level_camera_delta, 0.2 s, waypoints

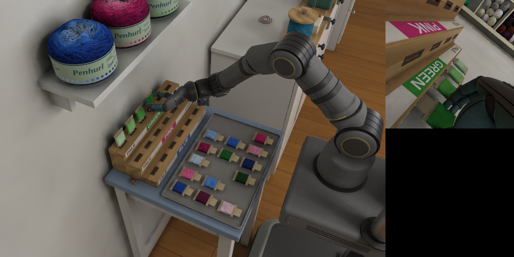R -131 780 838, -90 16 41, -42 -2 -91, 30, tips 13 18 104, 18 60 106, 4 60 105. Base. Camera 922, 0 74 68, 100 0 0

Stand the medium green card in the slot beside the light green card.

R500504500500500500485t500512498i500493499m500496499 B500500500
